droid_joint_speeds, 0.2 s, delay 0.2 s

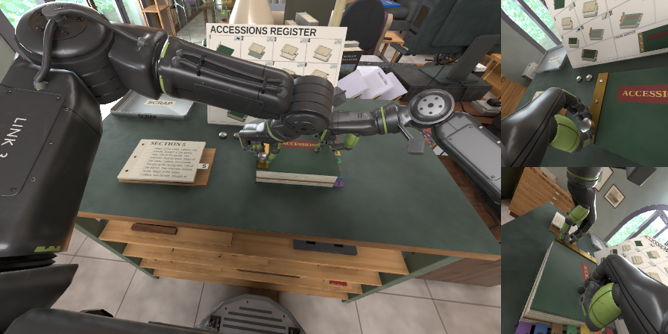R joints 65 50 -55 94 114 -62 -46, 497 -130 68, 7 35 -93, 19 92 36, 0, tips 21 44 80, 16 53 126, 6 44 75, -10 40 66, -20 34 61. L joints 111 8 -102 103 82 -102 132, 442 17 82, 0 0 -100, -74 -67 0, 16, tips 15 -32 124, 24 -63 126, 6 -64 125, -10 -42 56, -22 -41 51. Torso joints 327. Base. Head 7 49. Camera 98 8 433, 65 8 -75, 12 -99 0

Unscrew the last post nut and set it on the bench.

[0.00, 0.00, 0.00, 0.00, -0.01, 0.00, 0.01, 1.00, 0.000, 0.000, 0.000, 0.000, 0.000, 0.000, 0.000, 0.000, 0.000, 0.000, 0.000, 0.000, 0.000, 0.000, 0.000, 0.12, -0.07, -0.14, -0.08, 0.20, 0.08, 0.09, 0.99, 0.000, 0.000, 0.000, 0.000, 0.000, 0.000, 0.000, 0.000, 0.000, 0.000, 0.000, 0.000, 0.000, 0.000, 0.000, 0.000, 0.000, 0.000, 0.00, 0.00, 0.00]
